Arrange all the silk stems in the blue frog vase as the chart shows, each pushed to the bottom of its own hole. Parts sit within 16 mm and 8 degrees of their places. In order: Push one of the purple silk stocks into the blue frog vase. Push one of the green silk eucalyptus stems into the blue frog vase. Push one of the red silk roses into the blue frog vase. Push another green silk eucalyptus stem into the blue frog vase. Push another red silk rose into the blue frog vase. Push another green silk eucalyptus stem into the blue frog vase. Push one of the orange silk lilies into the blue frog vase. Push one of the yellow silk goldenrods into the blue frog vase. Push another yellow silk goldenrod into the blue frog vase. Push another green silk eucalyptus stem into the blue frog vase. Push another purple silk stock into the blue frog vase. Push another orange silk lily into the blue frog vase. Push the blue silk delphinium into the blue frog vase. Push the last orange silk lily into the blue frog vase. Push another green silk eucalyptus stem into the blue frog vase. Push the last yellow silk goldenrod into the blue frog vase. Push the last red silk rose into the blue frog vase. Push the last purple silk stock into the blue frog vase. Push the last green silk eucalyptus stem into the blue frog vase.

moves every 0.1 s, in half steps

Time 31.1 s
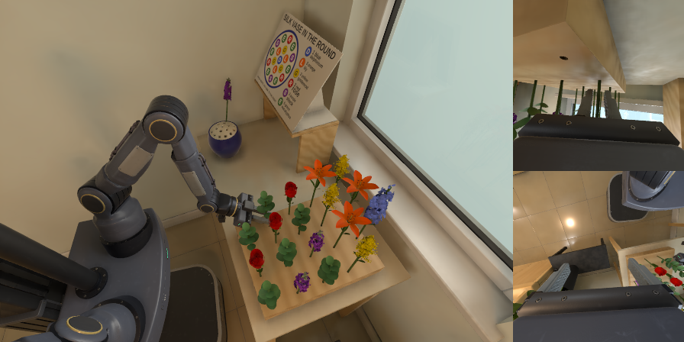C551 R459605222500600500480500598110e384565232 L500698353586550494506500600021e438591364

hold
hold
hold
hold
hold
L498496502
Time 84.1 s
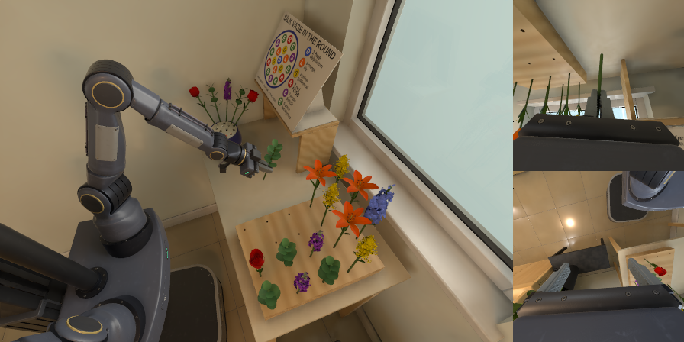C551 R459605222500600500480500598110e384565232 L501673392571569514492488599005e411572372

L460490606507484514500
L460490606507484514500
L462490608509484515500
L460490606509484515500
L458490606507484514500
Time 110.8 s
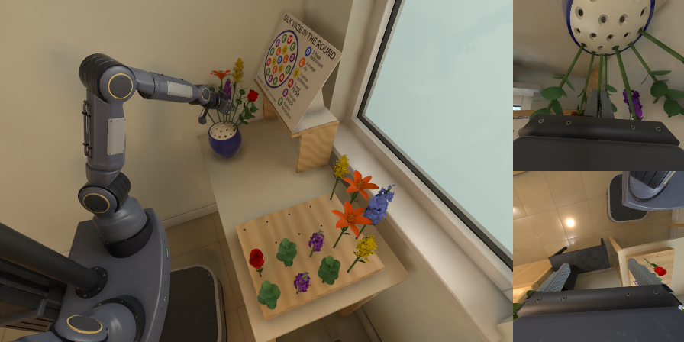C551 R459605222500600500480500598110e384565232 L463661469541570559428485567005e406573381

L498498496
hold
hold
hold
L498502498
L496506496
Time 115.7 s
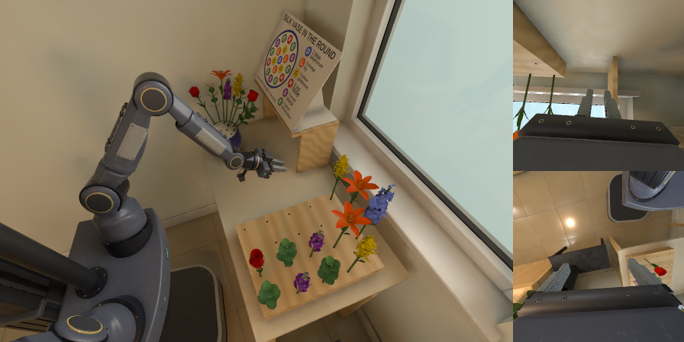C551 R459605222500600500480500598110e384565232 L517686401580555523474497597021e427589386

L584518436498522494500
L582516436498520494500
L580516436498520494500
L575516440498518496500
L567514448498516498500
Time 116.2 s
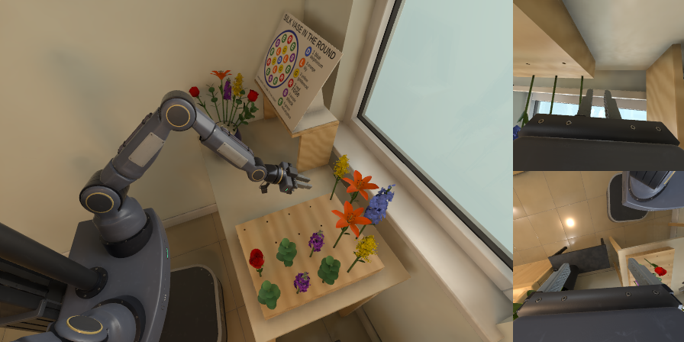C551 R459605222500600500480500598110e384565232 L540692384586551506493500600021e439602385

L554508457500514498500
L542506466500510498500
L527504477500506498500
L517502487
hold
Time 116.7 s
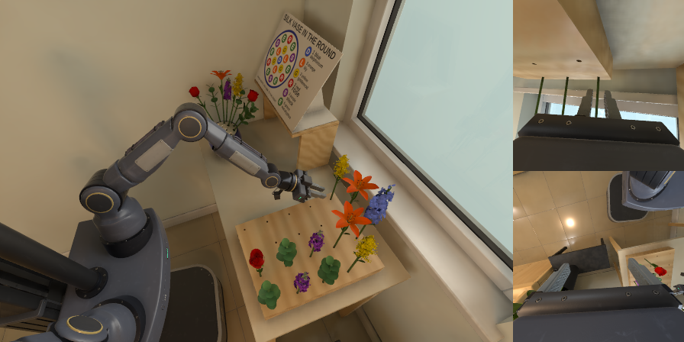C551 R459605222500600500480500598110e384565233 L551694375586550500501500600021e445609383

hold
hold
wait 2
L498498502
hold
hold
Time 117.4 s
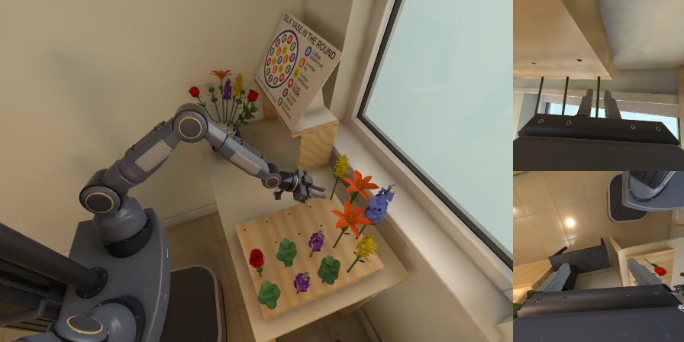C551 R459605222500600500480500598110e384565232 L551694375586550500501500600021e445609383

hold
L504502500
L512508501
L524514499
L532516500500502500500
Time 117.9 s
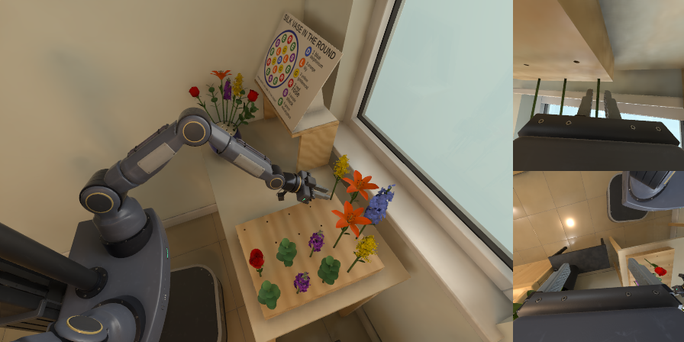C551 R459605222500600500480500598110e384565232 L555696375586550499501500600021e446613382

L534510500
L530506502500500498479
L520502499
L510500499500500500500
L504496500
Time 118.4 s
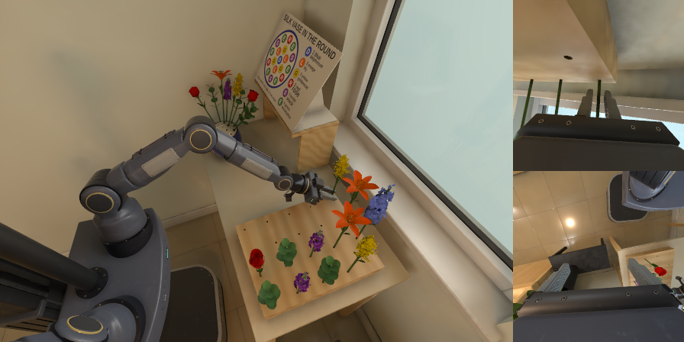C551 R459605222500600500480500598110e384565233 L562698375587550499501500600021e450619381

hold
hold
hold
hold
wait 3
L498490502
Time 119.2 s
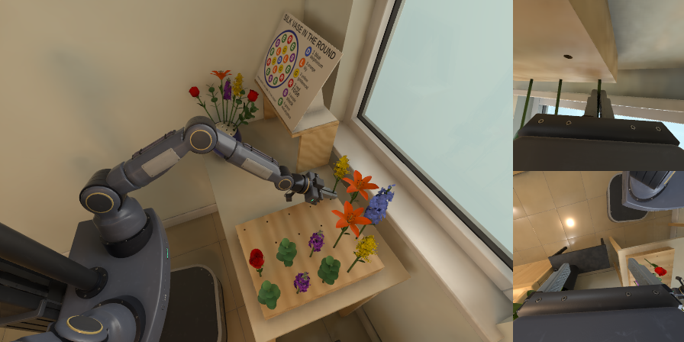C551 R459605222500600500480500598110e384565233 L562698375587550499501500600005e450619381

L498476502
L498456502
L498440500
L498438500
L496444502
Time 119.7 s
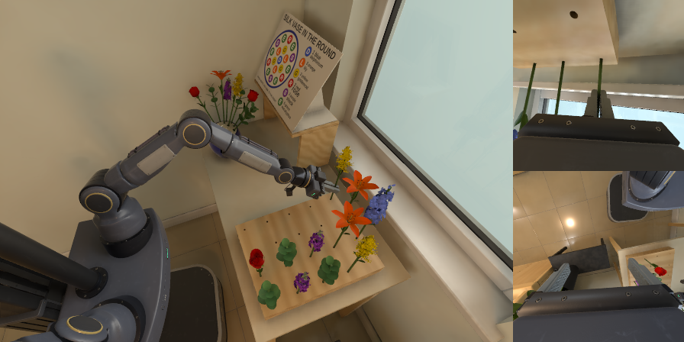C551 R459605222500600500480500598110e384565233 L562686375587550499501500600005e447611379

L490456507500498500500
L479466513498494500500
L461470526498488502500
L442468541498482502500
L427468550496478500500
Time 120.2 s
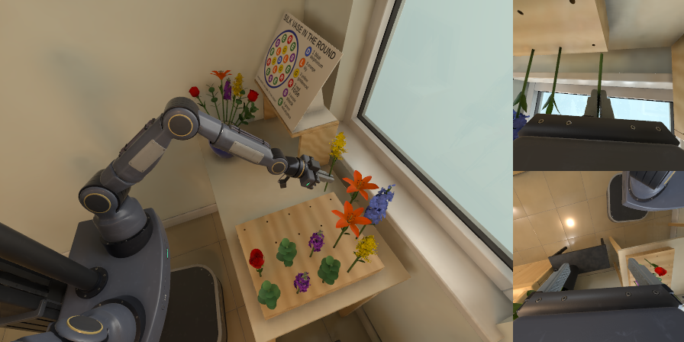C551 R459605222500600500480500598110e384565232 L554677381586550506493501600005e441599377

L417472560496474500500
L412474563496474502500
L410476563496474502500
L413480561496474500500
L412480563496472498500
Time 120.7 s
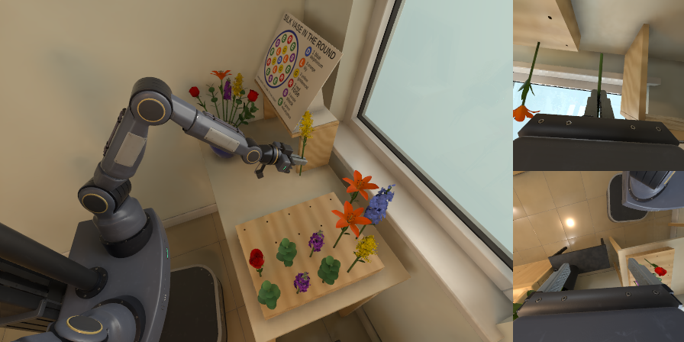C551 R459605222500600500480500598110e384565232 L530670397583551524469505595005e428584374

L412480563494472498500
L412480563496474498500
L412482563496474496500
L414482563496474496500
L412482567496474496500
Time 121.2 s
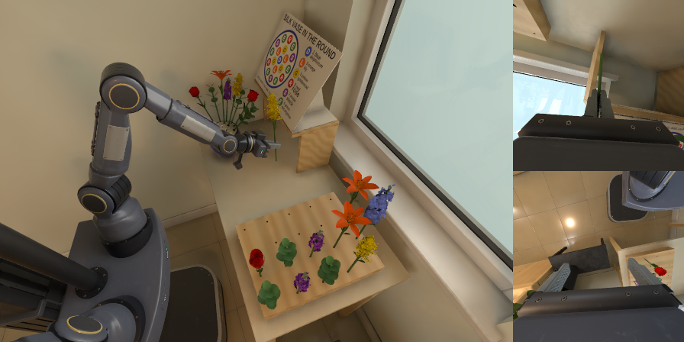C551 R459605222500600500480500598110e384565232 L507665415576550541447511584005e414575376

L412480565496474494500
L414482563496474494500
L414482565496474494500
L414484567494474494500
L412484567494474496500
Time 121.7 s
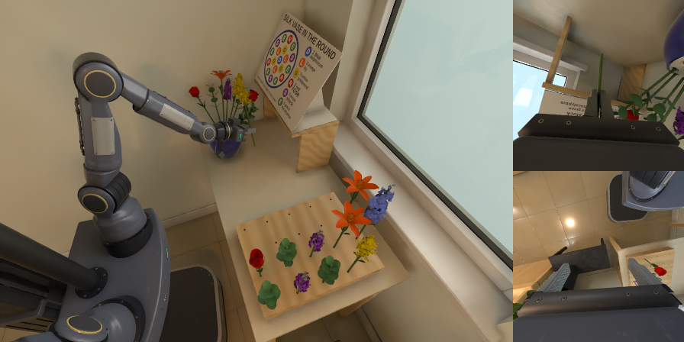C551 R459605222500600500480500598110e384565232 L484660433567548557429518568005e400570379

L414484567494476496500
L416486568494476494500
L418488568494476496500
L418490568494478498500
L418494572494478498500
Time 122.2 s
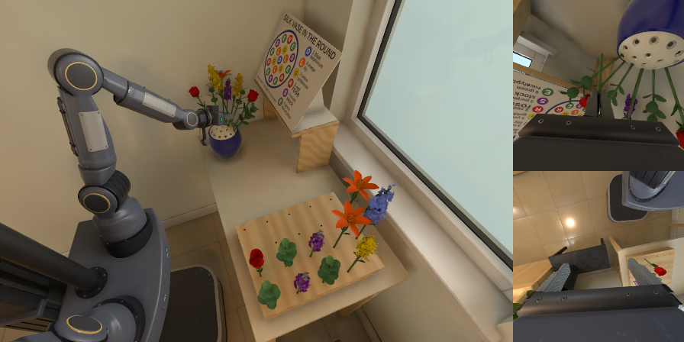C551 R459605222500600500480500598110e384565232 L461657452555549568417525550005e388568382

L420500572492478498500
L428506568490480499500
L436508565490482501500
L451512553492486504500
L464516540494490506500
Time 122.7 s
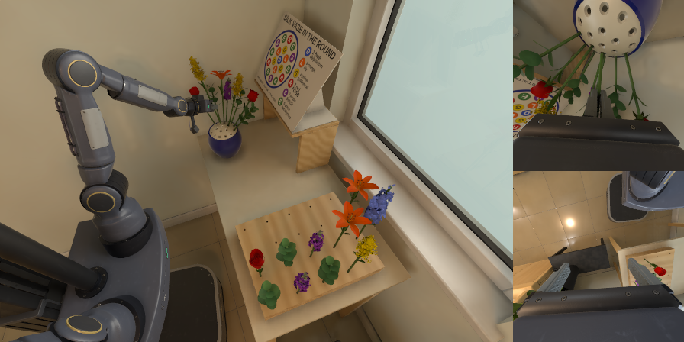C551 R459605222500600500480500598110e384565232 L443659470543555572410528532005e385569385

L477514527494492504500
L485508515
L492502506
hold
hold
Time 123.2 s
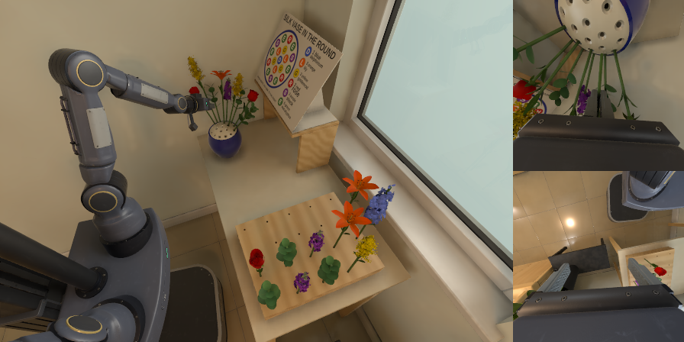C551 R459605222500600500480500598110e384565232 L440661474539558572408527528005e387570387

hold
hold
hold
L500498498
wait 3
L498502498
L500506496
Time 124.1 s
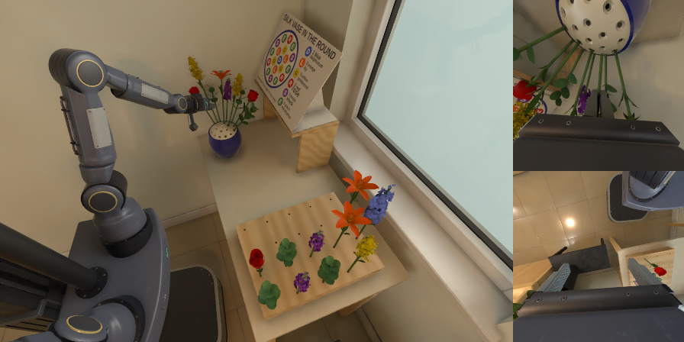C551 R459605222500600500480500598110e384565232 L440661474539558572408527528005e387570387

L500508496
L500510496
L502512496
L502514496
L502520494
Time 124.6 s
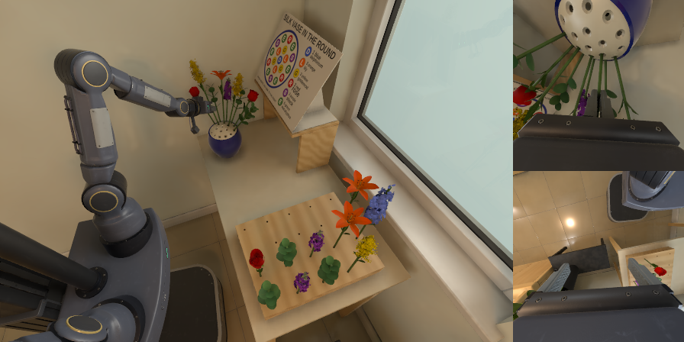C551 R459605222500600500480500598110e384565232 L441665473539558572408527528005e389571389

L504524494
L504524494
L504526492
L504522492
L504520494
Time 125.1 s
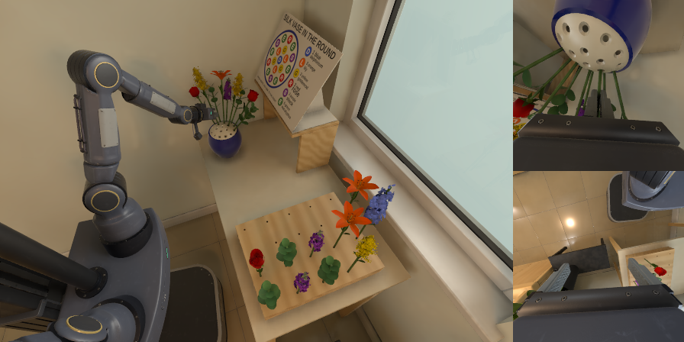C551 R459605222500600500480500598110e384565232 L442672471539558572408527528005e393574392

L502516496
L500512496
L500506498
hold
L500504498
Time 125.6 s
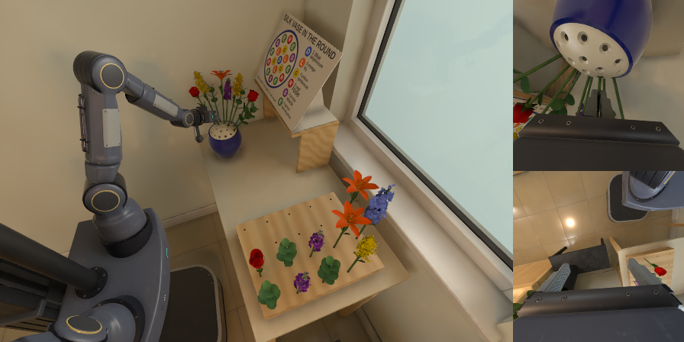C551 R459605222500600500480500598110e384565232 L443674471539557572408527528005e395575393

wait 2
L500502498498500502516
hold
L498502498
L498500498500500500500
hold
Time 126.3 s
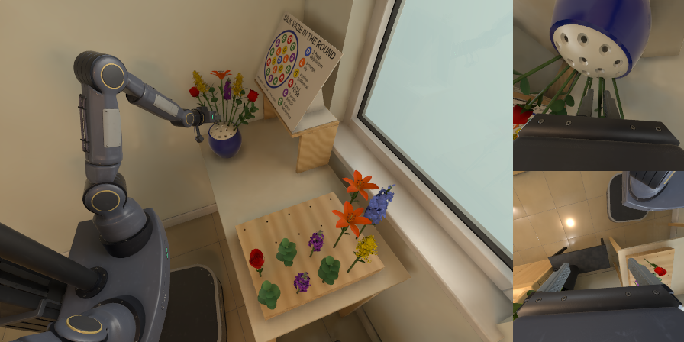C551 R459605222500600500480500598110e384565232 L443675471539558572408527528021e395575393

L498498498
L495496490
L491492477
L488486457500502500500
L487484439502506498500
